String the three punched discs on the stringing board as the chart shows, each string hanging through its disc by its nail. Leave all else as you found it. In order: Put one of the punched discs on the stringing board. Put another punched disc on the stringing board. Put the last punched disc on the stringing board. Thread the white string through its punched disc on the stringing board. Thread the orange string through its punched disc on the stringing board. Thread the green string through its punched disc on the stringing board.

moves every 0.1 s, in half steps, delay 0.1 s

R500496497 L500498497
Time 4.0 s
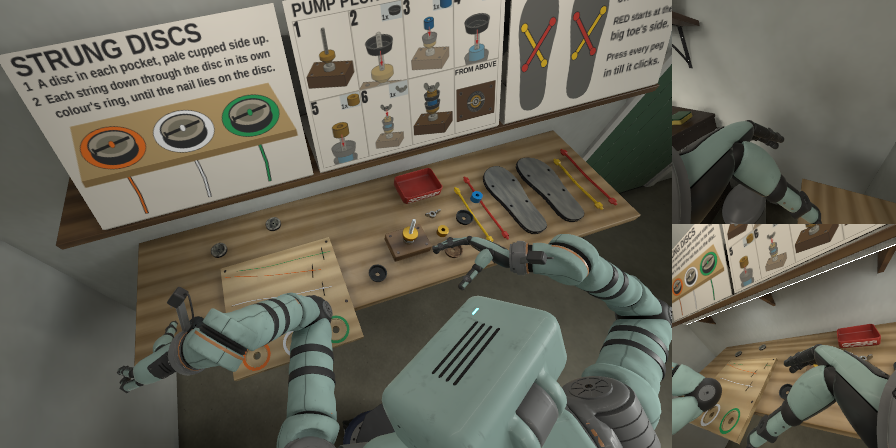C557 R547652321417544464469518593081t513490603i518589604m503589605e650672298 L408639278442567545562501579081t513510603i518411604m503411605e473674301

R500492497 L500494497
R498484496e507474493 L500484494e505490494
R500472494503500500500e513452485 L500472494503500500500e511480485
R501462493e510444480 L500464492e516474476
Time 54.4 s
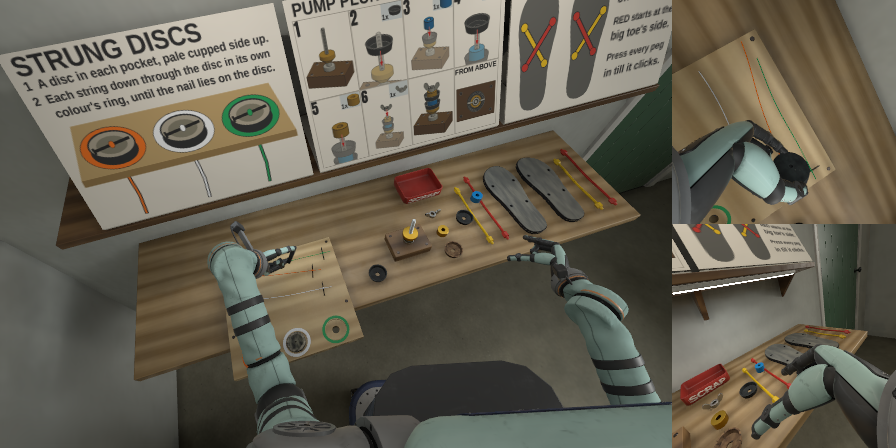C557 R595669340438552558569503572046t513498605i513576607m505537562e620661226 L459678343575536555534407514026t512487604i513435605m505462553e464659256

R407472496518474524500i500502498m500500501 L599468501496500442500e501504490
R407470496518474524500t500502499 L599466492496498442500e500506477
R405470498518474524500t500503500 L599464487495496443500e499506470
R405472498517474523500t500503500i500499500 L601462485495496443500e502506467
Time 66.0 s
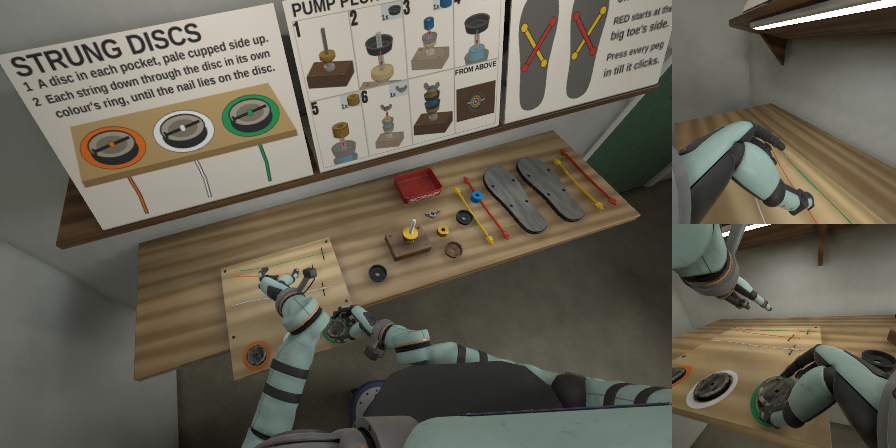C557 R487697302424564485480499598027t513512605i512565605m505538552e593662259 L452678330506564576600500492043t513498604i513423605m505464562e455658224

Rt500498500i500501500
Rt500497500i500502500
Rt500494500i500506500m500500502
Rt500492500i501508500m500499505
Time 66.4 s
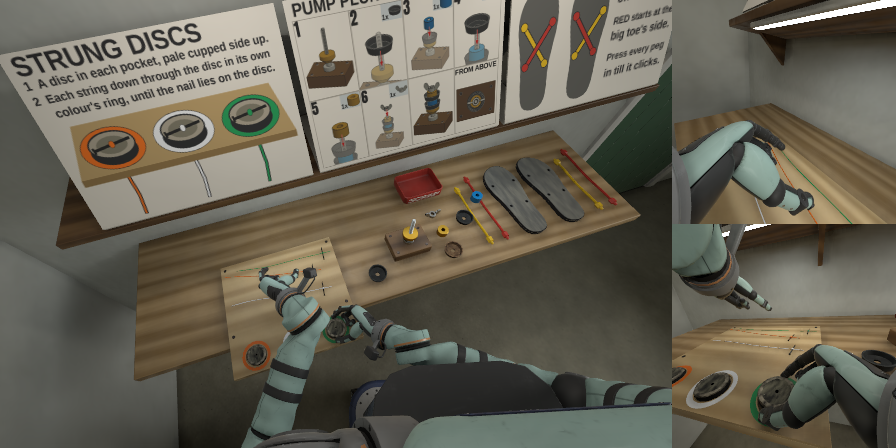C557 R487697302424564485480499598030t513509605i512567605m505538552e593662259 L452678330506564576600500492043t513498604i513423605m505464562e455658224

Rt500495500
Ri500503500m500500505
Rt500501500m500500505
hold
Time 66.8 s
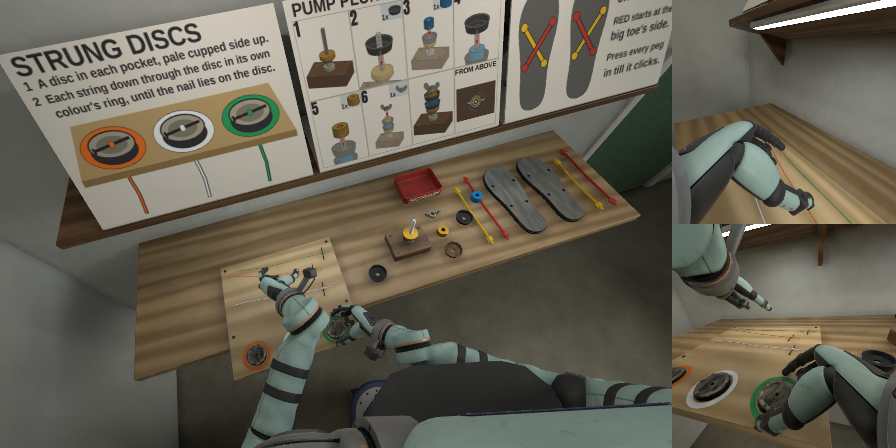C557 R487697302424564485480499598040t513503605i513574605m505537558e593662259 L452678330506564576600500492043t513498604i513423605m505464562e455658224

Rm500499503
hold
Rm500500501
R501492499
R501474499
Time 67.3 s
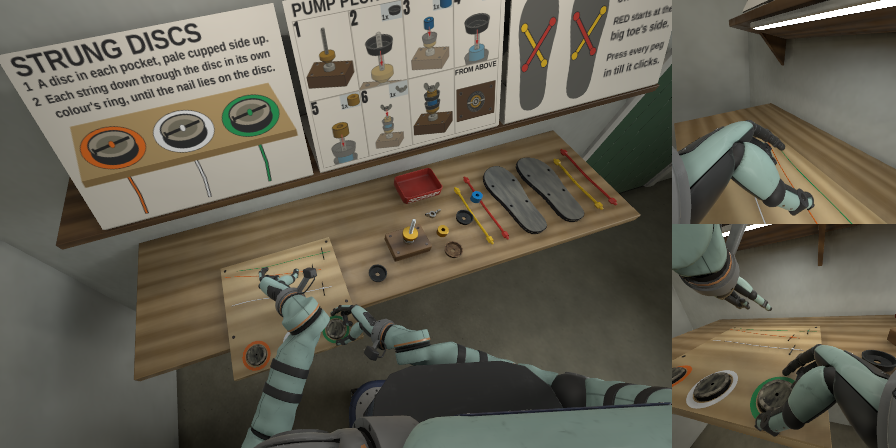C557 R487697302424564485480499598039t513504605i512575605m505536562e593662259 L452678330506564576600500492043t513498604i513423605m505464562e455658224

R506454500
R521448510500504500500
R537452520499506499500
R548466526499508499500e535500510
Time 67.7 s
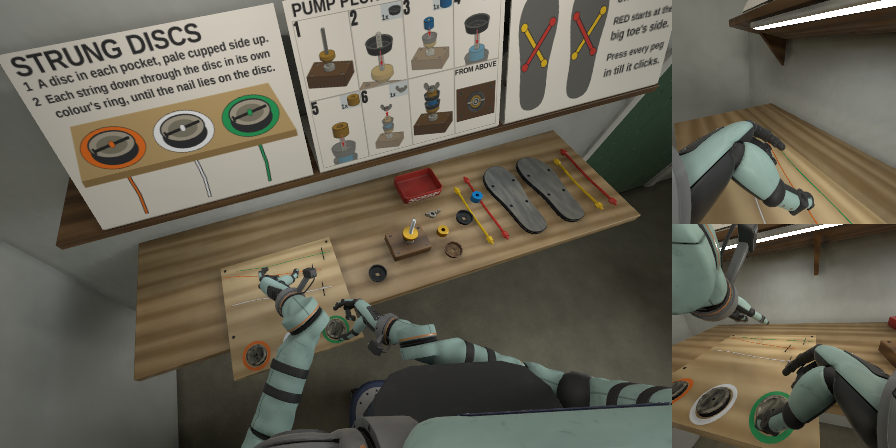C557 R490688303424564486482500598039t513504605i512575605m505537562e596662260 L452678330506564577600500492043t513498604i513423605m505464562e455658224

R552482530501508499500
R541490524500506500500
R525494514500504500500 L501496499
R514496506
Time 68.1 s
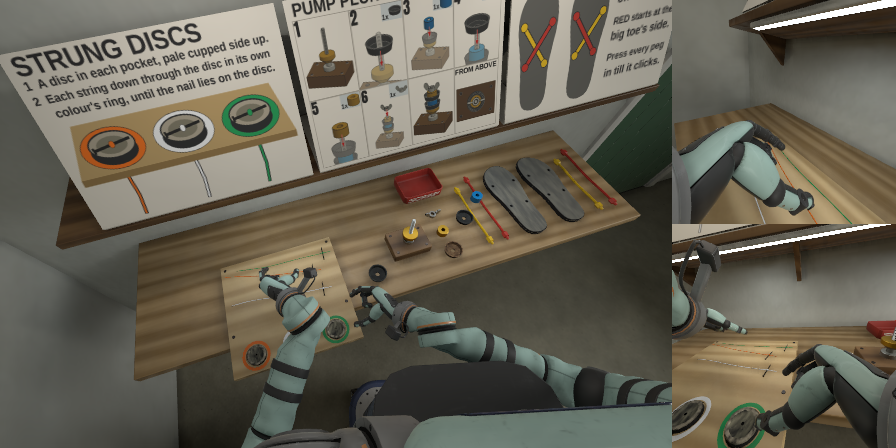C557 R499684310424565490487500599039t513504605i512575605m505537562e603662262 L452678330506564576600500492043t513498604i513423605m505464562e455658224

R507496501500502500500
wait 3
Lt500501500i500498500
Lt500505500i500494500
Lt500509500i500491499
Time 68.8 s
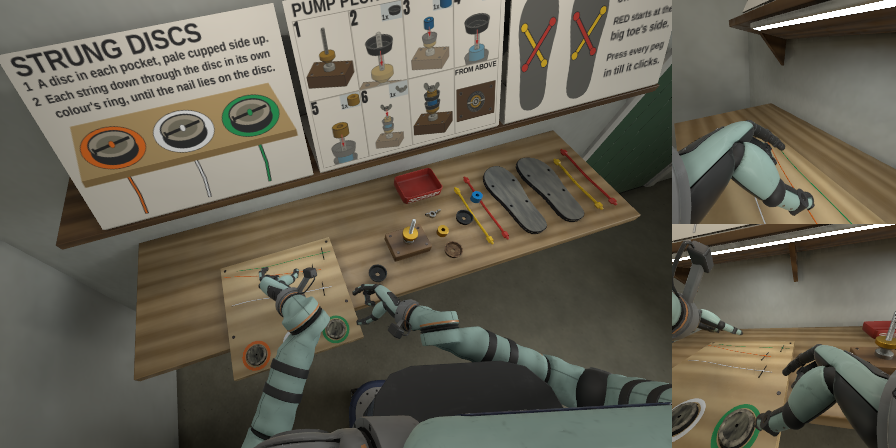C557 R500684310424565491488500599039t513504605i512575605m505537562e604662261 L452677330506564576600500492043t513499604i513423605m505464562e455658224

Lt500510499i500491498
Lt500507499
hold
hold
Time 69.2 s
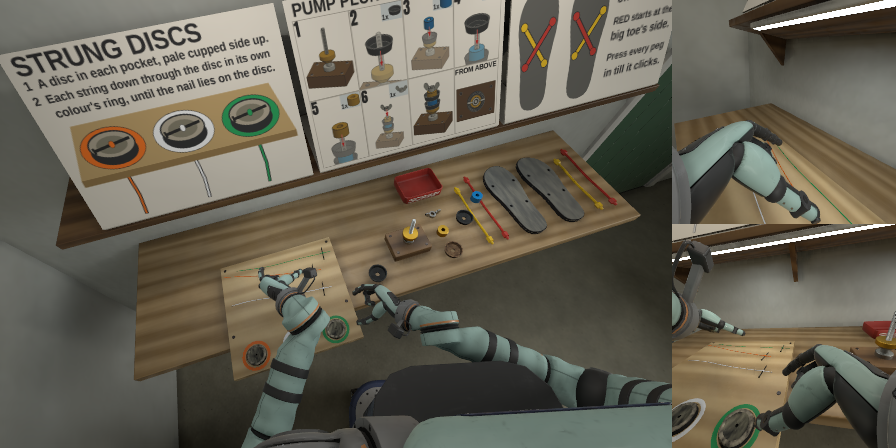C557 R500684310424565491488500599039t513504605i512575605m505537562e604662261 L452677330506564576600500492059t512509604i513412604m505464562e455658224

hold
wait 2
B501495504
B501484512
B502470522
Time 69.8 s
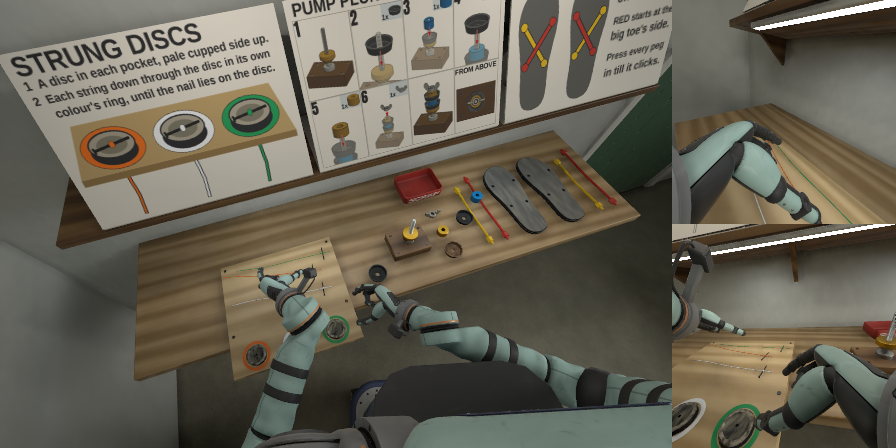C557 R500684310425565490488500599039t513504605i512575605m505537562e605662262 L452678330506564577600500492061t513510603i513411603m505464562e456658224

B503458531
B504449537
B505443541
R500498500 B505442543
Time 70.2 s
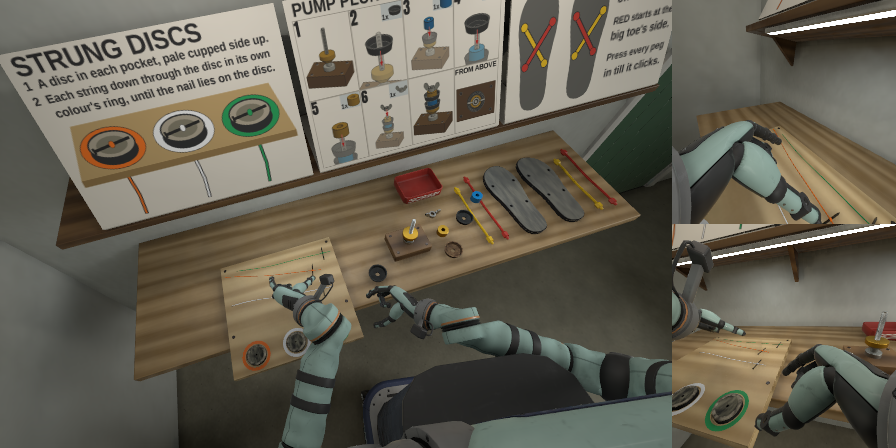C557 R511684308426565484479500598039t513504605i512575605m505537562e620662269 L462677324499564577600500501061t513510603i513411603m505464562e475658219

B504445541
B504451536
B503461528
B502474519
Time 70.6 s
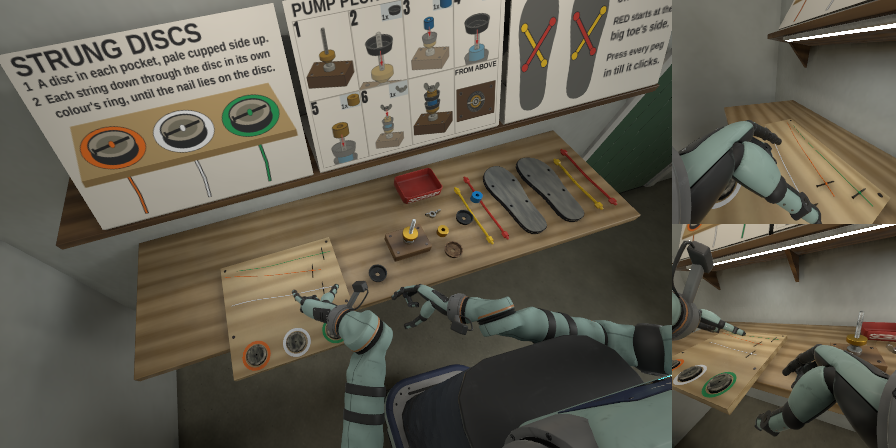C557 R527684308428564474467500594039t513504605i512575605m505537562e638662282 L476677317489564576599500514061t513510603i513411603m505464562e500658214

B501488509
hold
hold
hold
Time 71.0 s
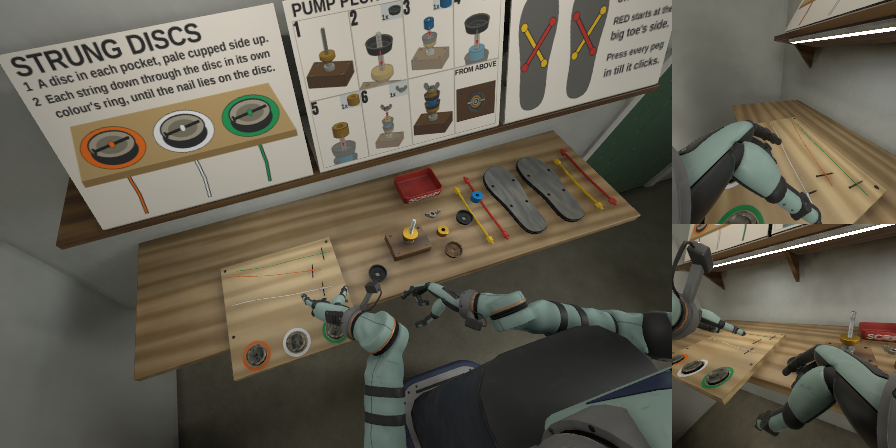C557 R531684308429565472463500593039t513504605i512575605m505537562e643662287 L479677316486564575598500517061t513510603i513411603m505464562e508658213

hold
hold
hold
hold
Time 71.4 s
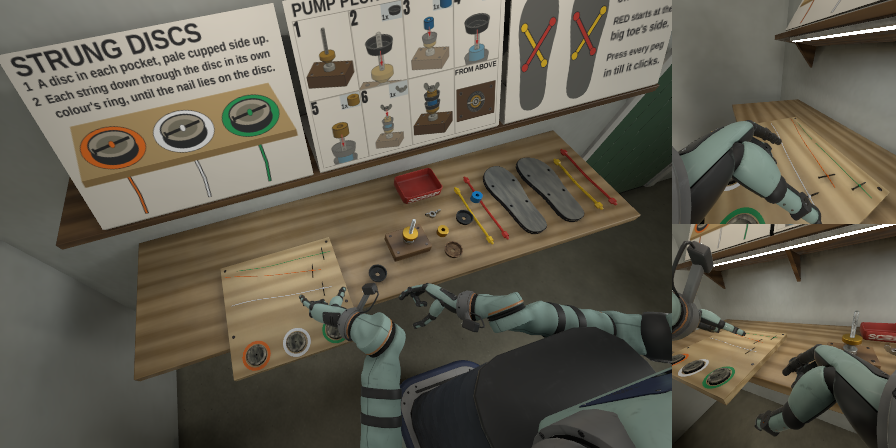C557 R530684308429565472463500593039t513504605i512575605m505537562e643662287 L479677315487564576599500517061t513510603i513411603m505464562e508658213

hold
hold
hold
hold
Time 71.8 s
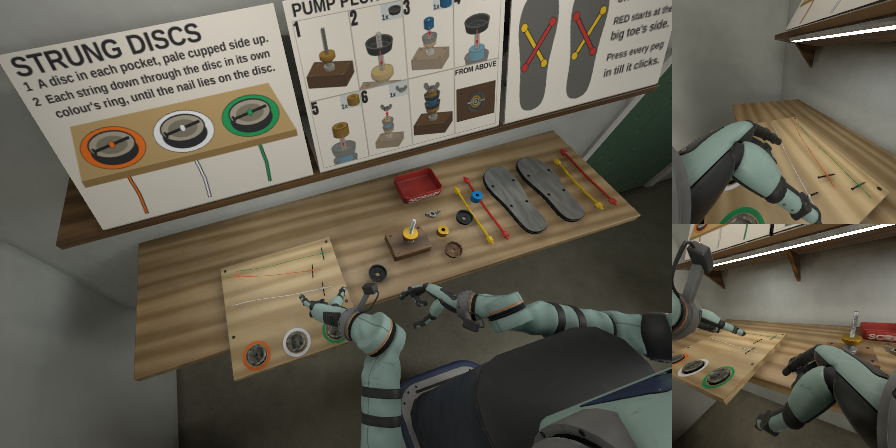C557 R530684308429565472463500593039t513504605i512575605m505537562e643662287 L479678315487564576598500517061t513510603i513411603m505464562e508658213

hold
hold
hold
hold
hold
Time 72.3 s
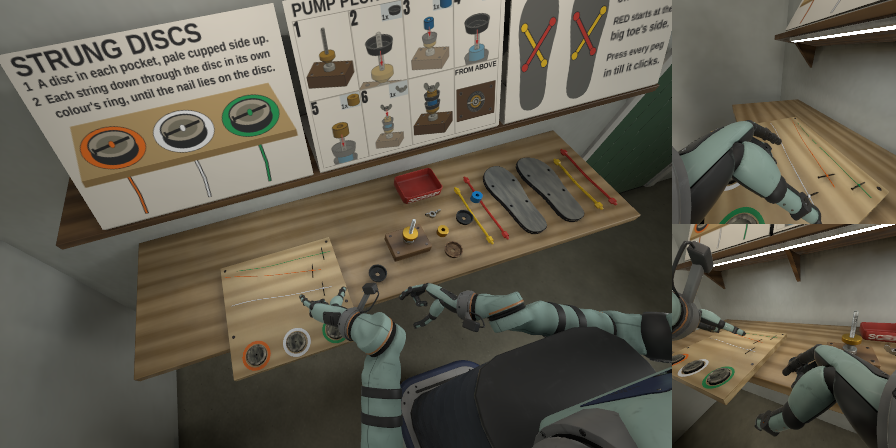C557 R530684308429565472463500593039t513504605i512575605m505537562e643662287 L479677315487564576599500517061t513510603i513411603m505464562e508658213

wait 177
L502516503t500492500i500509499
L501538506t500488497i500517490e515506505
L502544508t500485491i500517488e525510507
L504544507t500487487i501511490
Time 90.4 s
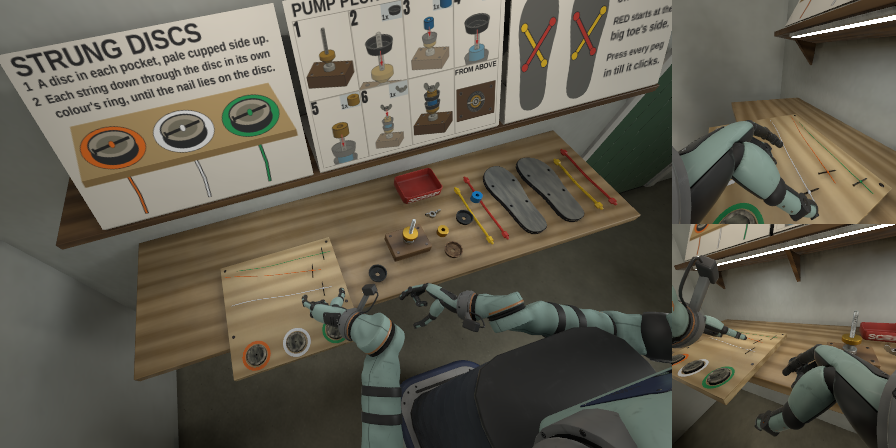C557 R530684308429565472463500593039t513504605i512575605m505537562e643662287 L479682316487564576598500517047t513503603i512422602m505464562e509658214

L503532505t500489490i501510496
L502518503t501490495i501510499
L503508501t501490498i501511500
L503502501t502488499i501505500
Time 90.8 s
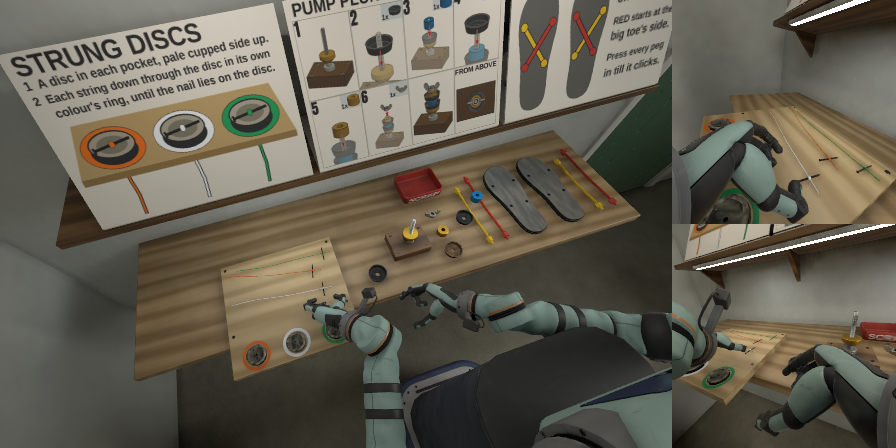C557 R530684308429565472463500593039t513504605i512575605m505537562e643662287 L479690318487564576599500517024t513487591i514438592m505464562e512659215

Li501505500
Li501504500
Lt499500500i500502499
Lt499504499i500504498m500500499
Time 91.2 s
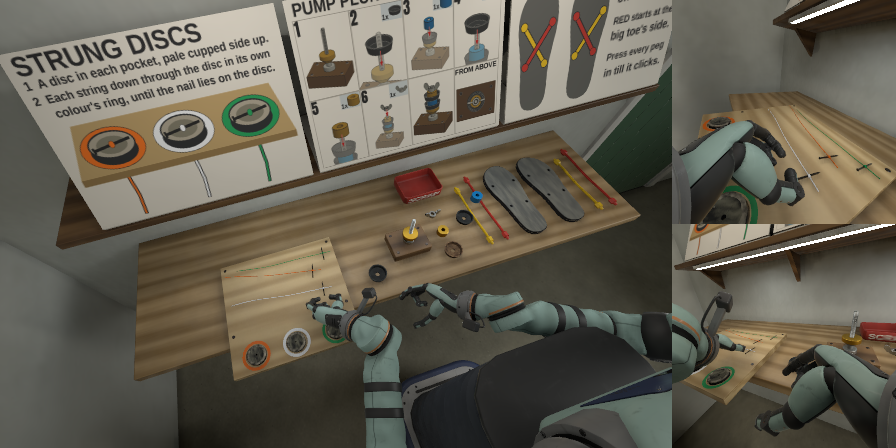C557 R530684308429565472463500593039t513504605i512575605m505537562e643662287 L479691318487564576599500517008t515476590i515446592m505464562e512660216

Lt500502500i500501500m500499500
Lt500499500i500500501m500500501
Lt500498500i500501500m499500500
Lt500499500i499500500m500500501
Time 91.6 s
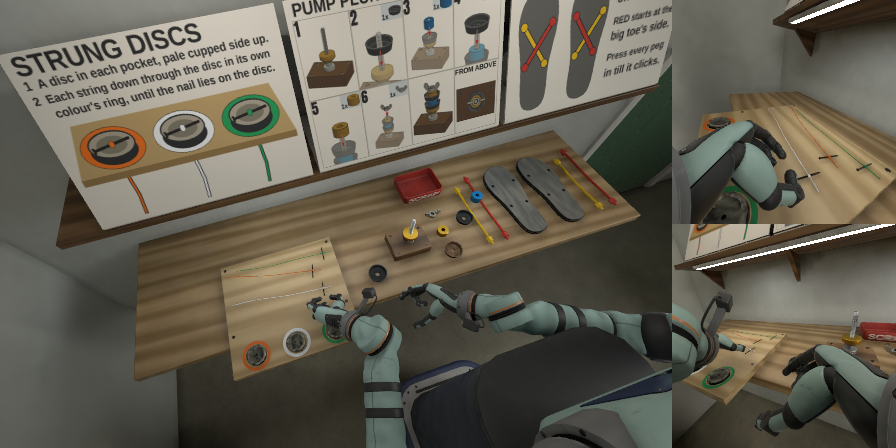C557 R530684308429565472463500593039t513504605i512575605m505537562e643662287 L479691318487564576599500517009t514477590i515447592m505463562e512660216

L501498497t500499500i500501500m501500500
Lt500497499i500503499m500500499
Lt500499500i500501500m499500500
Lt500499500i500499500m499500500
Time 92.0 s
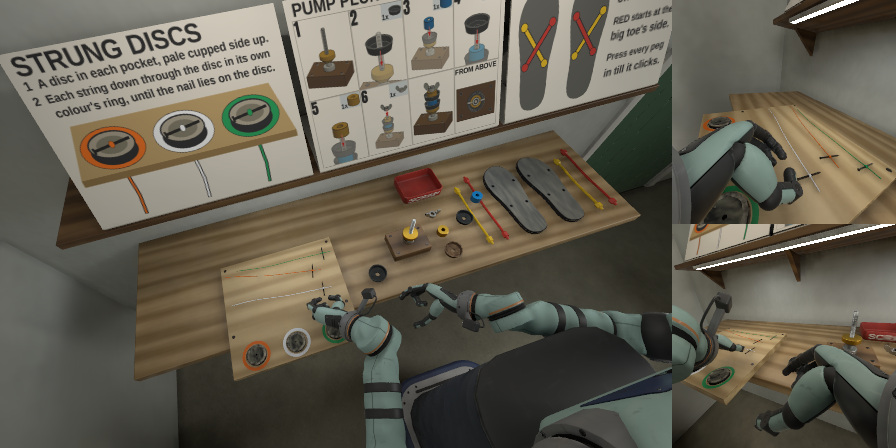C557 R530684308429565472463500593039t513504605i512575605m505537562e643662287 L479691318487564576599500517006t514475590i515449591m505464562e512660215

Lm500500501
hold
L500502507
L498516520e516510523
L495526528e521512532
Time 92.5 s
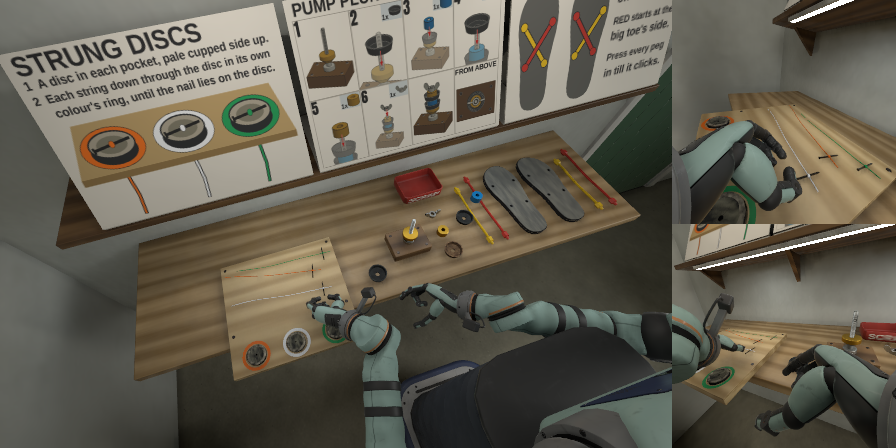C557 R530684308429565472463500593039t513504605i512575605m505537562e643662287 L478692319487564576599500517006t514474590i515447591m505464563e512660216

L495528528e508508534
L497524523e500504528
L498518513e499502519
L500510504500498500500e499500510
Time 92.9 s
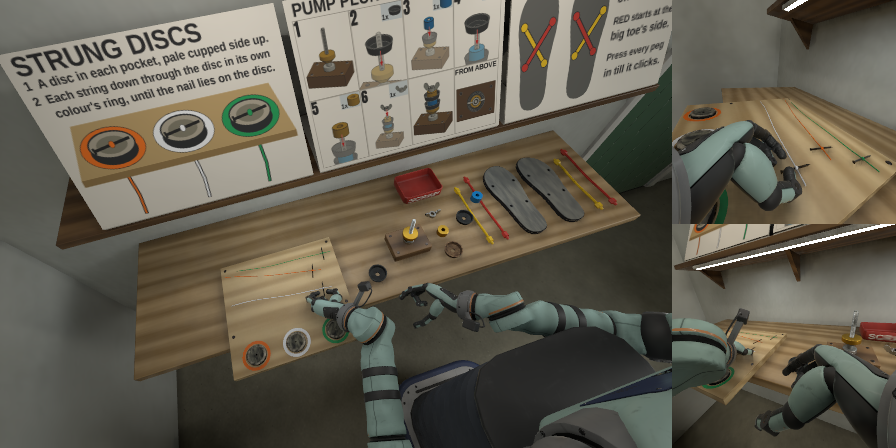C557 R530684308429565472463500593039t513504605i512575605m505537562e643662287 L477699325487564576599500517006t514474590i515447591m505464563e514662223

L501504502
hold
hold
Lt500500501
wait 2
L502498499m500500499
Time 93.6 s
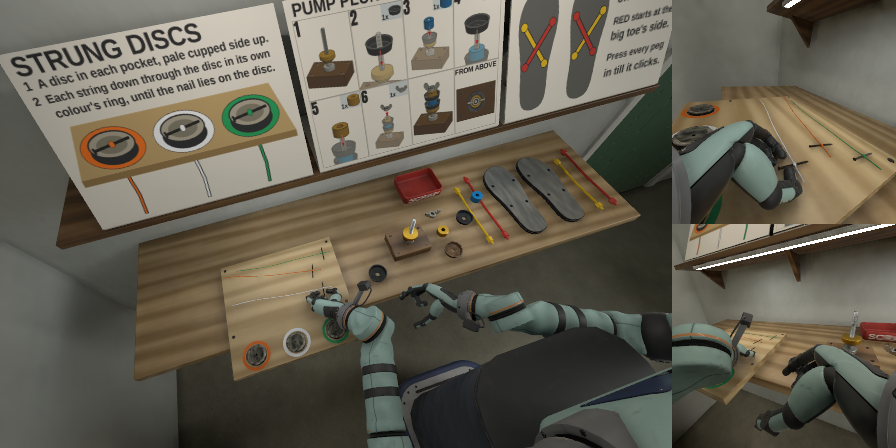C557 R530684308429565472463500593039t513504605i512575605m505537562e643662287 L477700326486564575598500518006t515474591i515447591m505463562e514662224

Lt500498500i500502500
L502496499t499496500i500504501
Li500504501
Lt500497500i501505500m500500501
L502498499t500497500i501506500
Lt500497500
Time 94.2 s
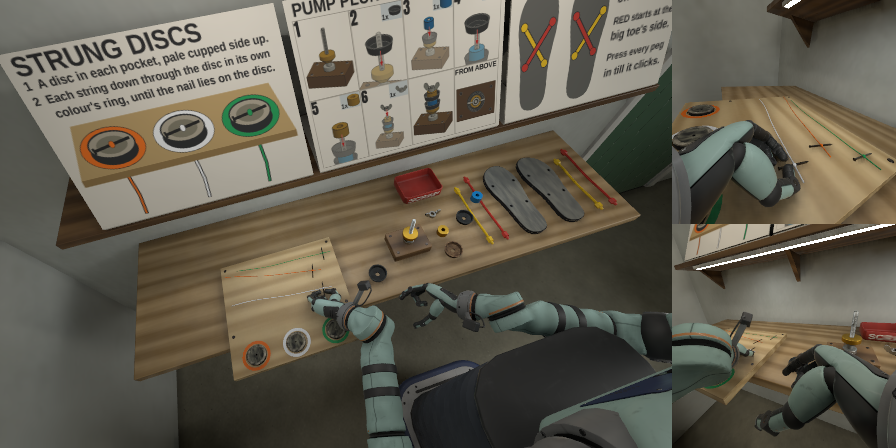C557 R530684308429565472463500593039t513504605i512575605m505537562e643662287 L477700326486564575598500518000t515470591i515451592m505464562e514662224

Lt500497500i501504499
Lt499496500i500503499
Le475492501
Lt500500499i500501499e448484502
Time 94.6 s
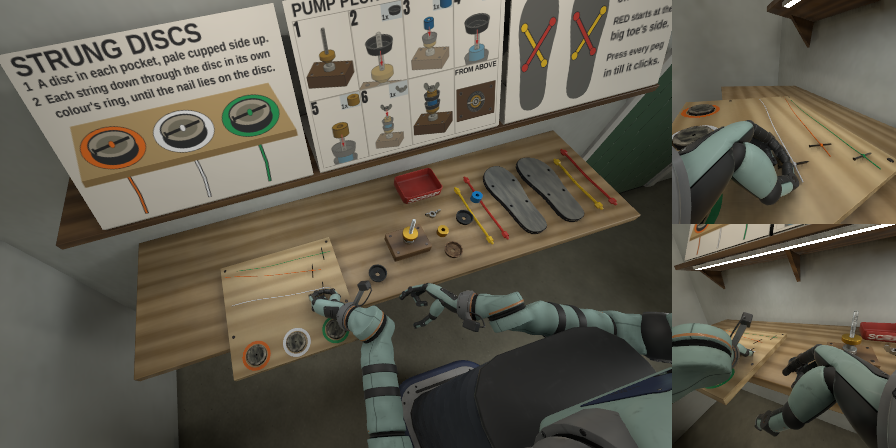C557 R530684308429565472463500593039t513504605i512575605m505537562e643662287 L477700326486564575598500518000t515467591i516456592m505464563e512661224

Lt500498498i501504498m500500498e443480505
L498484497500506500500t500497497i501505497m500500497
L498460492500514500500t500497498i501504498
L497438488500522500500t500498499i500502499m500500497
